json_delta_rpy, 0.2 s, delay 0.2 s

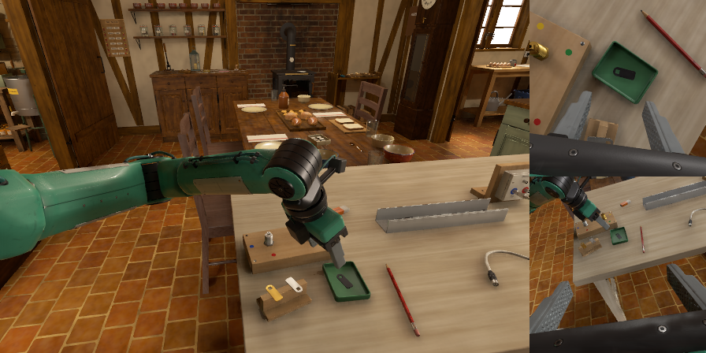R 581 -61 300, 12 87 -47, 99 -16 -3, 110. L 581 361 103, 39 13 -91, 33 -95 0, 60. Camera 379 -43 473, 18 88 -44, 98 -21 -1

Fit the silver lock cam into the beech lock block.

{"right": {"position": {"x": 0.0, "y": -0.1, "z": 0.0}}, "left": {"position": {"x": -15.5, "y": -2.6, "z": -9.0}, "rotation": {"roll": -0.9, "pitch": 1.8, "yaw": 1.0}}}
